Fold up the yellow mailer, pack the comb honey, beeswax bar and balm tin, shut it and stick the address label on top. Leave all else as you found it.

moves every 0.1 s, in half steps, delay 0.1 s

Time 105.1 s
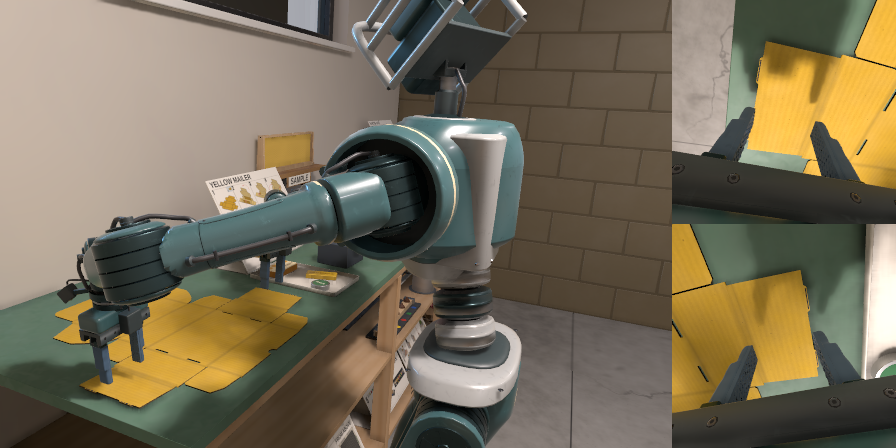C514 R465628577496600493543508590062e541569591 L411628462504600508542491590062e445554395

R497528497 L502528504
R499510499 L500510500
L500500500
hold
R500500497 L501500501
R497500492 L502500507
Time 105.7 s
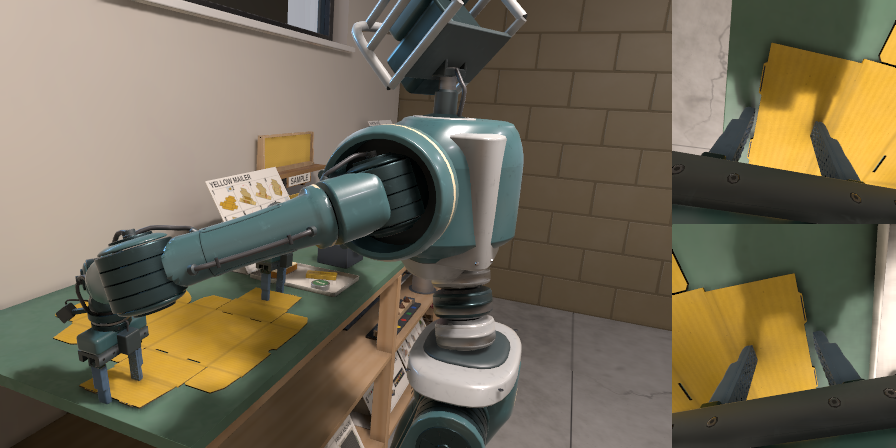C514 R465635577496600493543508590062e541572589 L411635461504600508542491590062e446557396

R495498485 L503500511
R494496486 L503498511
R494492489499500501500 L502492510
R495482490496500502500 L503480508503502500500
R497466492493500502500 L503466508507502498500
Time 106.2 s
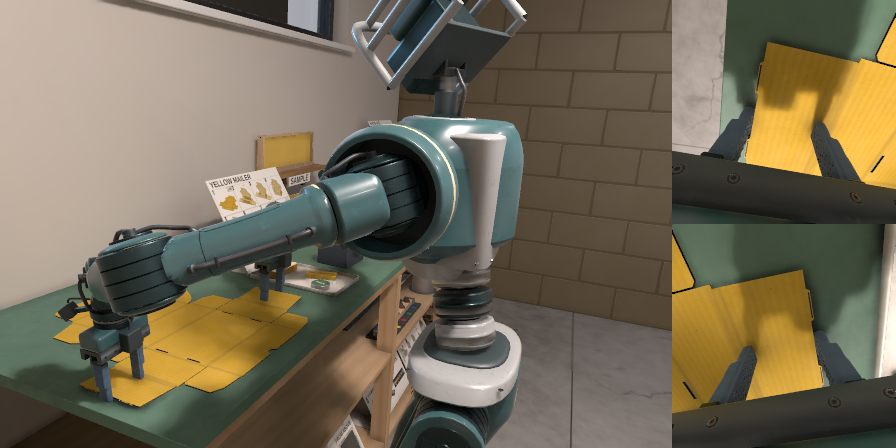C514 R464634576497600494543507590063e540572589 L411634462504600507542492591063e445557397

R494446486490498505500 L506444514510500495500e498478487
R489426476486498506500 L511426524514500494500e497470486
R480410460485500508500 L519410542515500492500
R472404445485500508500 L527404557515500492500
R466408428486500506500 L531406572514500494500
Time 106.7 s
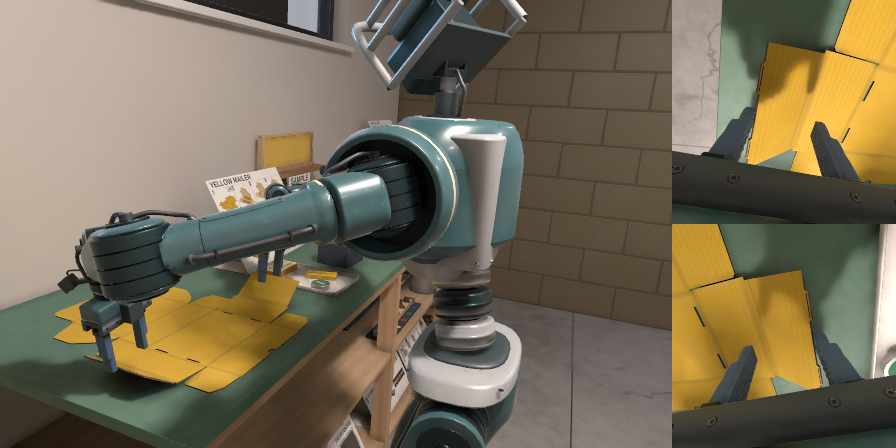C514 R462619572493599486542516589063e540568591 L413619466507599515542484589063e445551394

R461420418489500503500e450482487 L536418582510500495500
R459436411492500503500 L541436589507500495500
R458452413494500503500 L541454589506500497500
R461470415 L538472583e487492556
R463484422 L536482576e490494556
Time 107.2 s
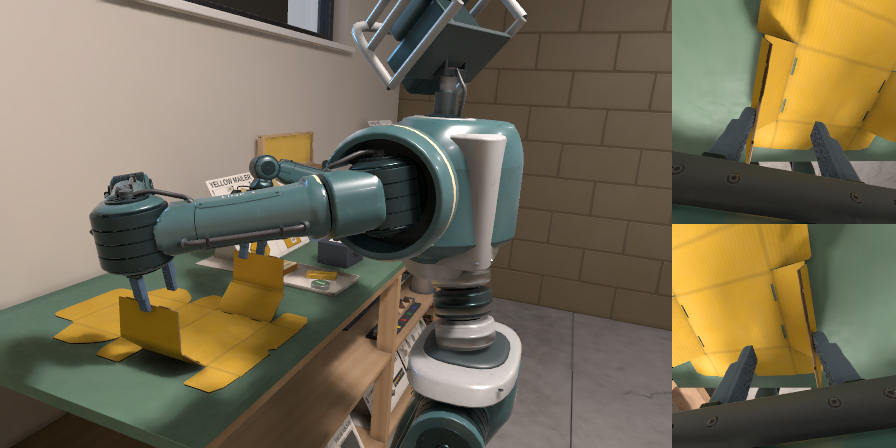C514 R452599549489597478542525587063e525564585 L423599489511597523541475588063e440546407

R467496432499500501500 L533494568e492496553
R471500443 L527500560
R483502465 L516502536
hold
hold
